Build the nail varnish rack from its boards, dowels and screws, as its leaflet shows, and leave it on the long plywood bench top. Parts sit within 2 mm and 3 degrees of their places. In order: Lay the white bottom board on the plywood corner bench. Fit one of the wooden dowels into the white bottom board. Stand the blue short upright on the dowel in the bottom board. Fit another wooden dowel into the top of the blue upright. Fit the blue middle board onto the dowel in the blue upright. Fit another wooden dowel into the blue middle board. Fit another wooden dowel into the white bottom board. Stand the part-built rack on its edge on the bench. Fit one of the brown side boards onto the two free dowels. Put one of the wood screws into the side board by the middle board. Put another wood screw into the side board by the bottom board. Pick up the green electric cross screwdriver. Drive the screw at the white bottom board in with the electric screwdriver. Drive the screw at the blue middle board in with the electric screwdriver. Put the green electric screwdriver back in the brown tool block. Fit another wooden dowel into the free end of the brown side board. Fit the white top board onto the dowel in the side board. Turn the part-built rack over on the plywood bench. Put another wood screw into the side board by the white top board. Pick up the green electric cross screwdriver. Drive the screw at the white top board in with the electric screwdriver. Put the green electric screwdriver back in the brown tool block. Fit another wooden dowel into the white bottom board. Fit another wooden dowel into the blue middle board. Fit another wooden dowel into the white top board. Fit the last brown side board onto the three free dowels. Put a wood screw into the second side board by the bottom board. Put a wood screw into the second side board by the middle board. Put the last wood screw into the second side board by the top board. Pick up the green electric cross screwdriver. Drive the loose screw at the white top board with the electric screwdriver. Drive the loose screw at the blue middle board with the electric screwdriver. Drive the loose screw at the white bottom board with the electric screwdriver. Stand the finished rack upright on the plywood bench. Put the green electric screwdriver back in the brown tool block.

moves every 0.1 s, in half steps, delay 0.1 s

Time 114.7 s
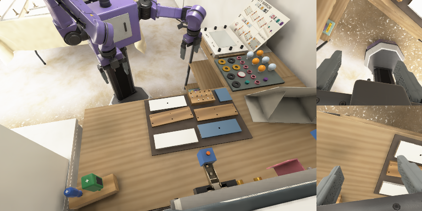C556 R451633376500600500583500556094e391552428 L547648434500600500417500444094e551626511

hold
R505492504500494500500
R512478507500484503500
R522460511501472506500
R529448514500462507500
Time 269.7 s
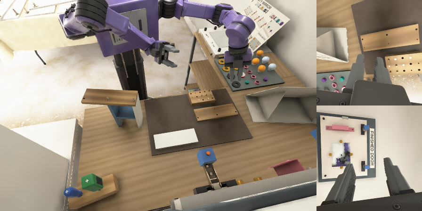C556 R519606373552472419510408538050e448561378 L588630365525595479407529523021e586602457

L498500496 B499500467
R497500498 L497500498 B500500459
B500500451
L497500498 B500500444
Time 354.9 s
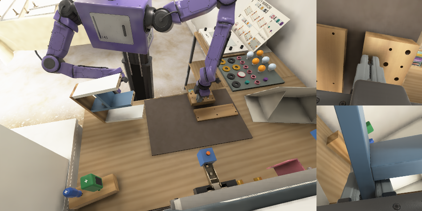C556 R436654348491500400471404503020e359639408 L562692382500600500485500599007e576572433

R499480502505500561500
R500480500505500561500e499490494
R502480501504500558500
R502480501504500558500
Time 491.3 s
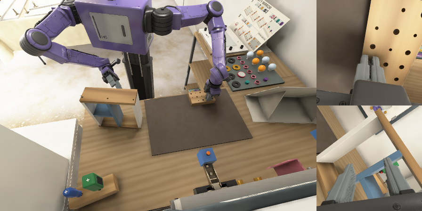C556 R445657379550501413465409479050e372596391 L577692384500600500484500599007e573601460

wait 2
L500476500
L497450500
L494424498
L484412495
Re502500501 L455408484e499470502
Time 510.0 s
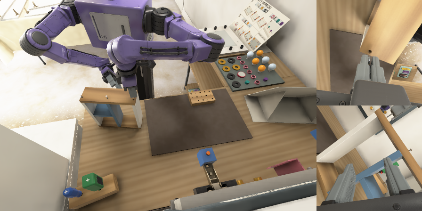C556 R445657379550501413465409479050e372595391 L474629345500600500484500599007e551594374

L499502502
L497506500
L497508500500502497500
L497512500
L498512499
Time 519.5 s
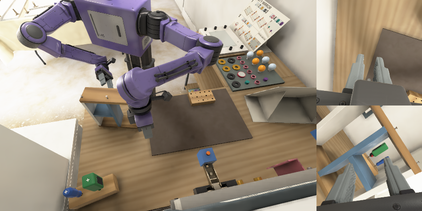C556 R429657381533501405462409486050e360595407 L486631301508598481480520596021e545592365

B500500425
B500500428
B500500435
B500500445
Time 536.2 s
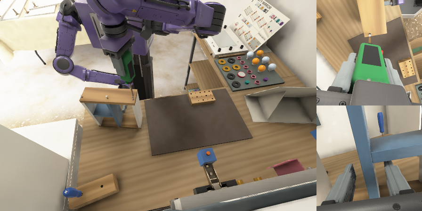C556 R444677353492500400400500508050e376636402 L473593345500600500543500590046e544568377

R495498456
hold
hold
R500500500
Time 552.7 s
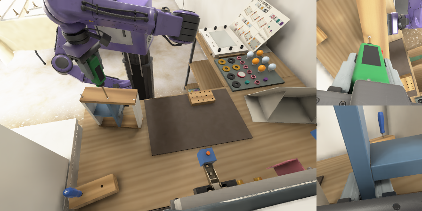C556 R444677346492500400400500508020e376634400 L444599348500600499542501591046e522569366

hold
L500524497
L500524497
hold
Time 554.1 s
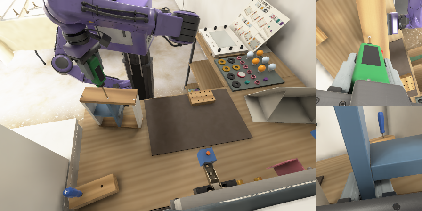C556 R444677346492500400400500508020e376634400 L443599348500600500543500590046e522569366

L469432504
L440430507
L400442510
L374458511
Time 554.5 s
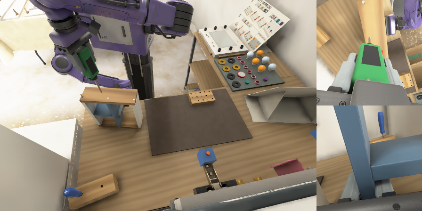C556 R444677346492500400400500508020e376634400 L438589348500600500543500590046e516563368

L373486513
L392512511
L430536507
L463546502
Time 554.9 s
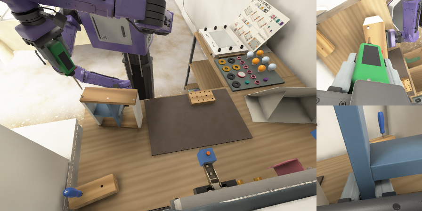C556 R444677346492500400400500508020e376634400 L417587350501600500543500590046e496559371

L487536500
hold
hold
hold
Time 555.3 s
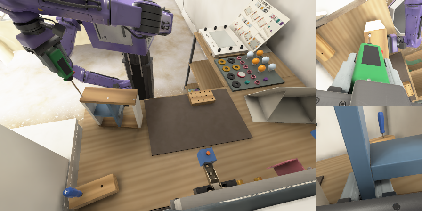C556 R444677346492500400400500508020e376634400 L415593350500600500543500590046e492563369

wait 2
L500504500
L500512500
L500516500
L500518500
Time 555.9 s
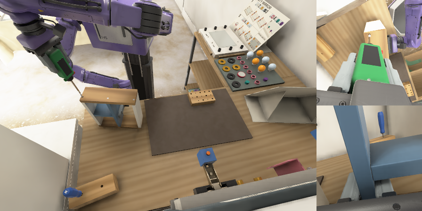C556 R444677346492500400400500508020e376634400 L414594350500600500543500590046e492563369

L500516500
L500518500
L501520498
L500518497
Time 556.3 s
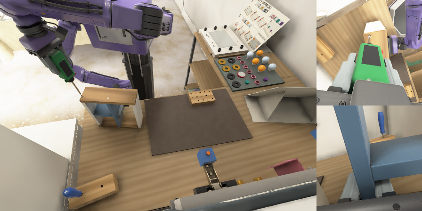C556 R444677346492500400400500508020e376634400 L414595351500600499543501590046e493565368

hold
hold
L500520497
L500524497
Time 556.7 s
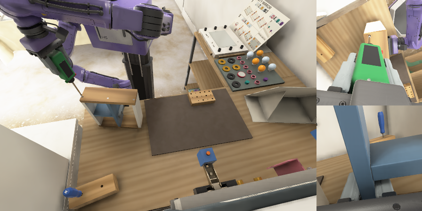C556 R444677346492500400400500508020e376634400 L414596350500600499543501590046e493565368

L500524497
L500526497
hold
hold
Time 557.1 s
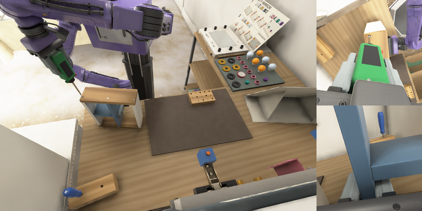C556 R444677346492500400400500508020e376634400 L415596351499600499543501590046e493565368

hold
L500524497
L500524497
L500524497
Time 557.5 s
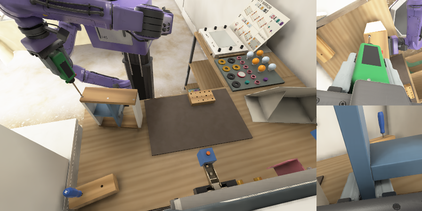C556 R444677346492500400400500508020e376634400 L415596351499600499543501590046e493565367

L500524497
L500524497
L500524497
hold
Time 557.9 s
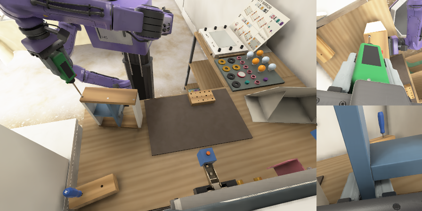C556 R444677346492500400400500508020e376634400 L415597351499600499543501590046e494566367

L500524497
hold
hold
L500524497
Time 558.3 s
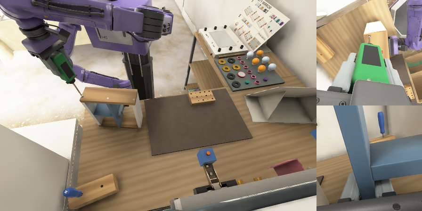C556 R444677346492500400400500508020e376634400 L415597351499600499543501591046e494566367

hold
hold
hold
L500522497
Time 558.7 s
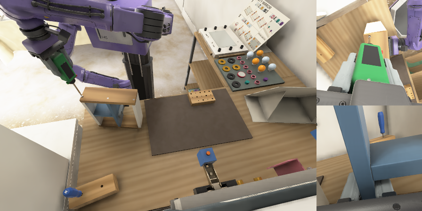C556 R444677346492500400400500508020e376634400 L415598351499600499542501591046e494566367

L500522497
L500522497
L500522497
L500522497
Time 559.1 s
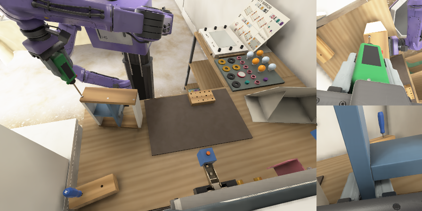C556 R444677346492500400400500508020e376634400 L415598351499600499542501591046e494566367

hold
L500522497
hold
L500522497
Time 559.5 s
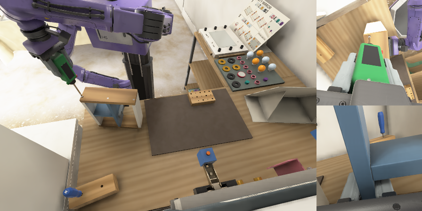C556 R444677346492500400400500508020e376634400 L415598351499600499542501591046e494567367

hold
L500522497
hold
L498522499
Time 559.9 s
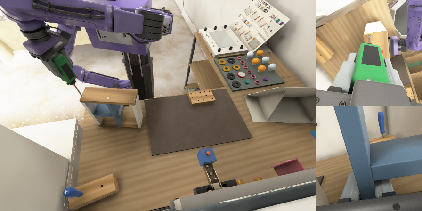C556 R444677346492500400400500508020e376634400 L415598351499600499542501591046e494567367

hold
L500522497
L500522497
L500522497
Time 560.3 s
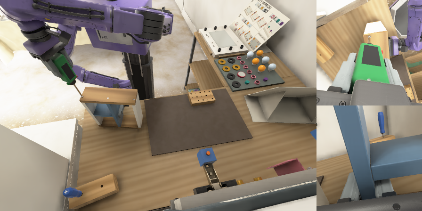C556 R444677346492500400400500508020e376634400 L414599351499600499542501591046e494567367

hold
L500524497
hold
hold
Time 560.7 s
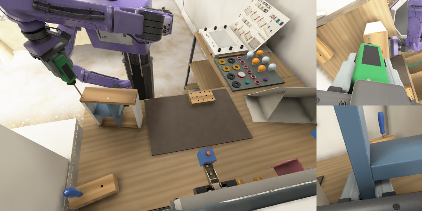C556 R444677346492500400400500508020e376634400 L414599351499600499542501591046e494567367

hold
L500524497
hold
hold
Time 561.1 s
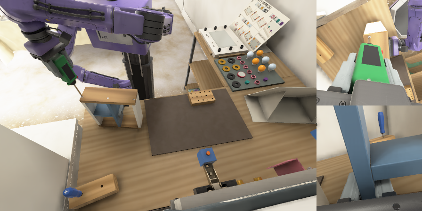C556 R444677346492500400400500508020e376634400 L415599351499600499542501591046e494567367

L500524497
hold
hold
L500524497
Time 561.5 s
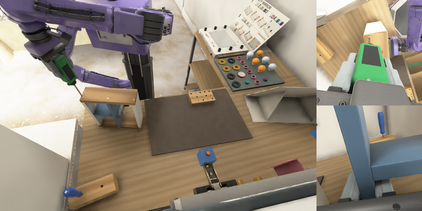C556 R444677346492500400400500508020e376634400 L415599351499600499542501591046e494567366

hold
L500524497
hold
hold
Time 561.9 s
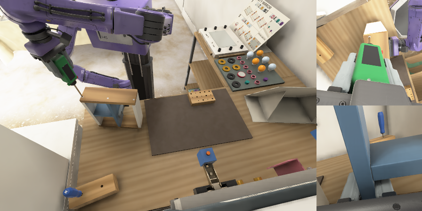C556 R444677346492500400400500508020e376634400 L415600351499600499542501591046e494567366

hold
L500524497
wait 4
L500512497
L500498497
L500474497
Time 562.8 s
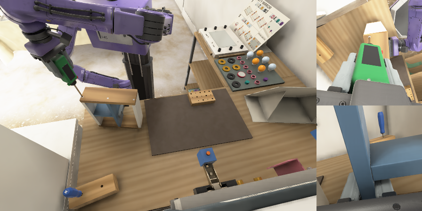C556 R444677346492500400400500508020e376634400 L414600351499600499542501591046e494567366

L505448496501500498500
L521430488497490500500
L542428477495480506500
L570456460493466510500
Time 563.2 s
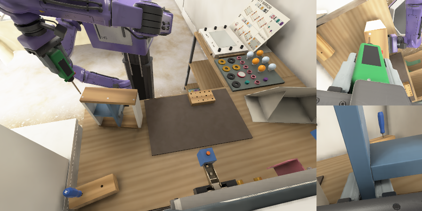C556 R444677346492500400400500508020e376634400 L416592349500600499541500591046e493563369

L592490444493456512500e595522476
L609528434493446512500
L619550427492442514500
L625566426492442514500
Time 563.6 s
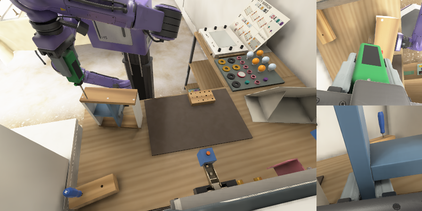C556 R444677346492500400400500508020e376634400 L431591340493600494515507599046e507565366

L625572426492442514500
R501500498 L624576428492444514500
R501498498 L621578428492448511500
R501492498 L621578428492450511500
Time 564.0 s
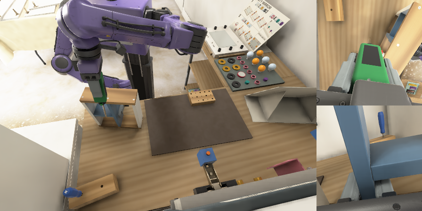C556 R444677346492500400400500508020e376634401 L452603327488598486481512597046e529577365

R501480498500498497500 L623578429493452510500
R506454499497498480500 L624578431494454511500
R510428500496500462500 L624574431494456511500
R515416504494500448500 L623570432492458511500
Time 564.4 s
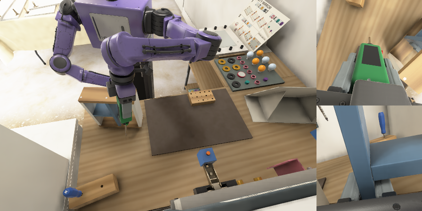C556 R444674346493501400400506507020e375633400 L473617315487597479454513588046e545588371

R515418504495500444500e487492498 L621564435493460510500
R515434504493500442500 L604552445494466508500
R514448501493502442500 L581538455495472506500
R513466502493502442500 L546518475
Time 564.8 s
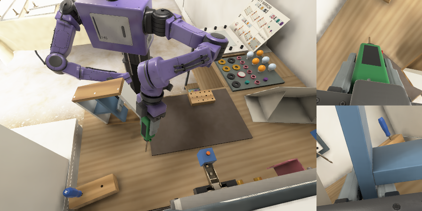C556 R447662346493501400408539507027e372631399 L493628304487595472435513575046e556595378

R512478504493500442500 L522506491
R509480504493500442500
R509482504493500442500
R509480502494500445500
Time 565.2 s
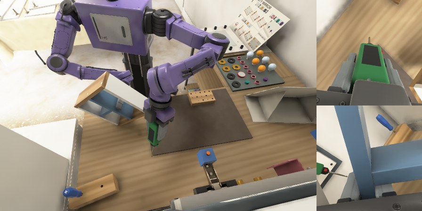C556 R449658346492501400428569506020e373633400 L497630302487595471431513571046e558597380

R509486504494500445500
R508496503495500446500
R506512505495500446500
R505530504495500446500
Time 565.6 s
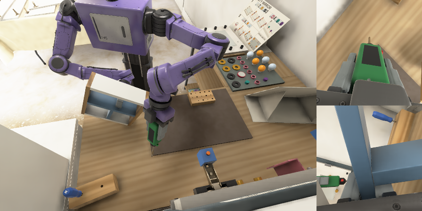C556 R450657346492501400456590504020e373635402 L497630301487595471431513571046e558597380

R504540505494500445500
R504550505495500446500
R502556504494500451500
R501546506497502468500
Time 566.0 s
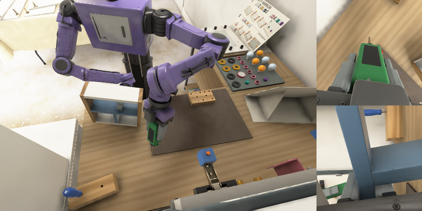C556 R451665346492500400489599501020e374640404 L497630302487595471431513571046e558597380

R499532504499502484500
R499518504
R500512503500500503500
R500506503
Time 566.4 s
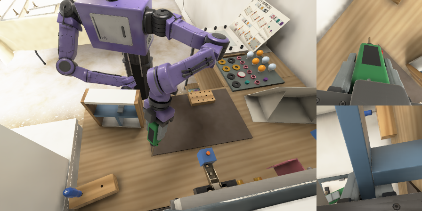C556 R451671346491501400501600501020e376643406 L497630302487595471431513571046e558597380

L500496503500498500500
hold
hold
hold
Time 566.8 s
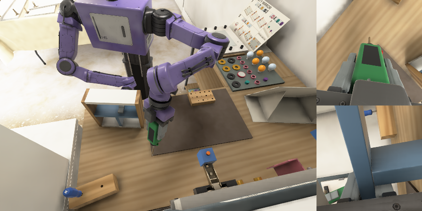C556 R451671346491500400500600500020e377643406 L497630302487595471430513571046e558596380

R499502502500500500530
R499500502
hold
R499498504
R500498520
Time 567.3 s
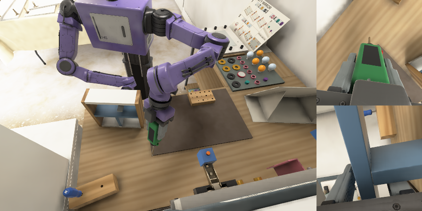C556 R451671347492500400500600500050e377643406 L497630302487595471430513571046e558596380

R502500541e495514514
R503500560e496520519
R504500568
R506498572
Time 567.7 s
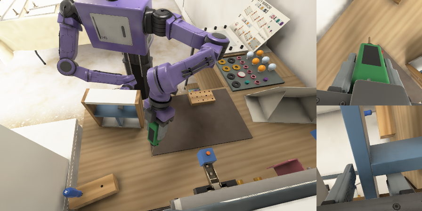C556 R451671352492500400500600500050e376645408 L497630302487595471430513571046e558596380

R506500572
R508504573501502508500
R509510569505506516500
R510514560508508523500
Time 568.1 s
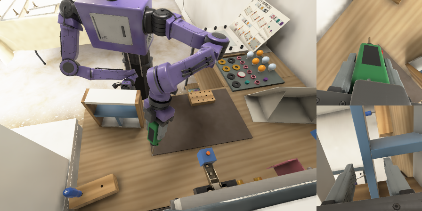C556 R452672364492501400499600501050e376649412 L497630302487595471430513571046e558596380

R510516547509508524500
R507512528
R502508514503502510500
hold
